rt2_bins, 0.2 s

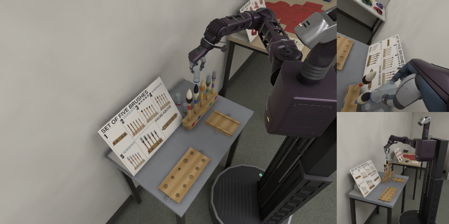R 405 -243 358, 0 0 -100, 85 53 0, 15, tips 12 19 104, 13 56 105, 6 38 53, -9 36 47, -18 35 42. Base. Camera 347 572 1058, 16 -61 -77, -98 -17 -7

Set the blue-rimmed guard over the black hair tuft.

0 127 130 124 128 128 128 255 128 128 128 128 128 128 128 128 128 128 128 128 128 128 128 128 128 128
